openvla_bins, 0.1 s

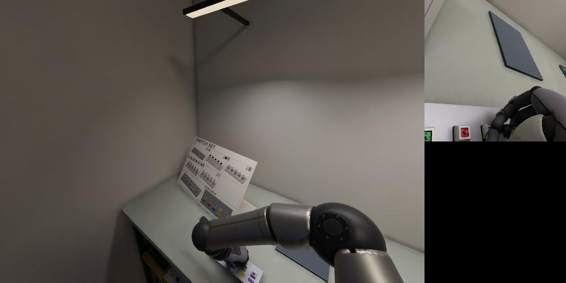R 75 394 504, 0 90 43, 99 -5 12, 0, tips 15 32 87, 16 47 88, 5 36 62, -8 34 54. Base. Camera 563, 0 -93 -36

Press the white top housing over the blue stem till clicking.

128 125 127 128 128 128 0 128 128 128 128 127 127 128 128 128 128 128 127 128 128 128
